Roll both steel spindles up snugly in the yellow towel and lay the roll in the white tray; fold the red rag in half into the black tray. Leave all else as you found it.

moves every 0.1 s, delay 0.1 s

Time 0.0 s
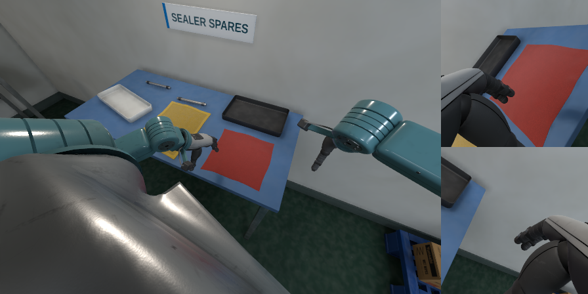C552 R570598322500600500570500571096t515488623i521606624m504606625e594548243 L481625338500600500430500429096t515512623i521394624m504394625e399588291 E544552

hold
B500502501
B501508503
B502516505
B502524508
B502531511
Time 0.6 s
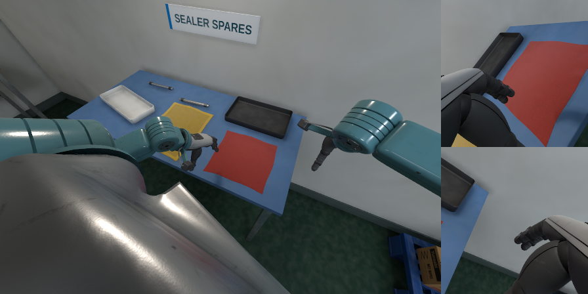C552 R570598322500600500570500571096t515488623i521606624m504606625e594548242 L481625338500600500430500429096t515512623i521394624m504394625e399588291 E544552

B503538513
B504545515
B504551517
B504555519
B505559521
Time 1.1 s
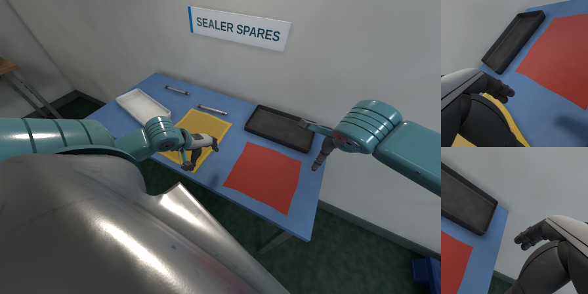C552 R570598322500600500570500571096t515488623i521606624m504606625e596548239 L481625338500600500430500429096t515512623i521394624m504394625e401588289 E544552

B505563522
B505567523
B505569524
B505569524
B505569524
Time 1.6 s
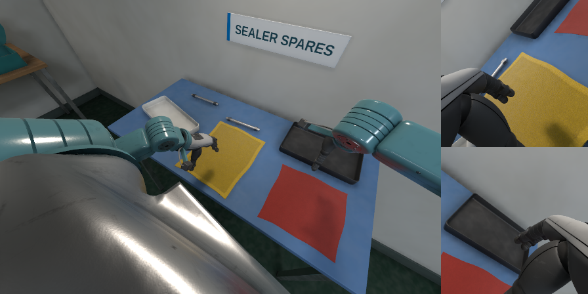C552 R570598322500600500570500571096t515488623i521606624m504606625e596548238 L481625338500600500430500429096t515512623i521394624m504394625e402588289 E544552

B505568524
B505567523
B505564522
B504561521
B504557520
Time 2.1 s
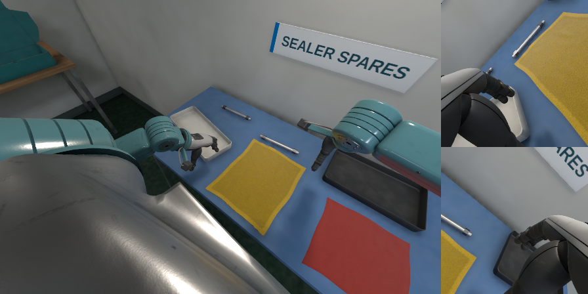C552 R570598322500600500570500571096t515488623i521606624m504606625e596548239 L481625338500600500430500429096t515512623i521394624m504394625e402588289 E544552

B504552518
B504546516
B503540514
B503533511
B502526509
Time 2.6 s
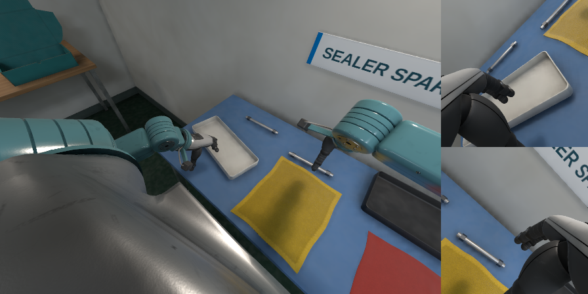C552 R570598322500600500570500571096t515488623i521606624m504606625e595548240 L481625338500600500430500429096t515512623i521394624m504394625e400588290 E544552

B502518507
B501510504
hold
hold
hold
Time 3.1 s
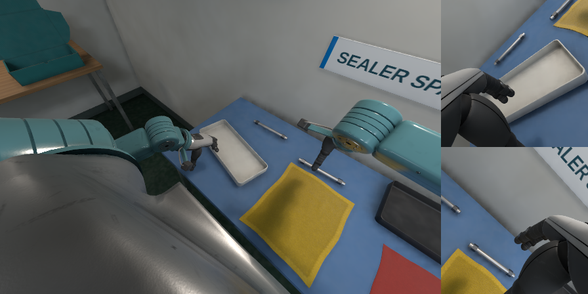C552 R570598322500600500570500571096t515488623i521606624m504606625e594548243 L481625338500600500430500429096t515512623i521394624m504394625e399588291 E544552

hold
hold
hold
hold
R505504503t500504501i500497501m500496500 L505500504t500497501i500503501m500504500
R510509506500499500500t500509501i500491501m500491500 L512500510t500491501i500509501m500509500
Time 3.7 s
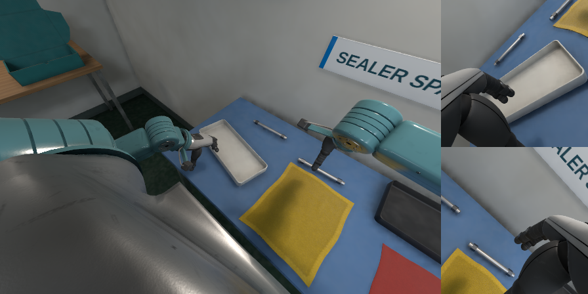C552 R571598322500600500570500571096t515488623i521606624m504606625e594548243 L482625338500600500430500429096t515512623i521394624m504394625e399588292 E544552

R519517511500498500500t500511501i500489501m500488500 L522500518t500488501i500511501m500512500
R527524516500497500500t500513500i500488500m500488500 L530500524500499500500t500488500i500512500m500512500
R534531520500497500500t500512500i500489500m500488500 L538501531t500489500i500511500m500512500
R538534522500497500500t500512500i500489500m500488500 L543501535t500488500i500511500m500512500
R540535523501496500500t500513500i500489500m500488500 L546500537500499500500t500486500i500511500m500512500
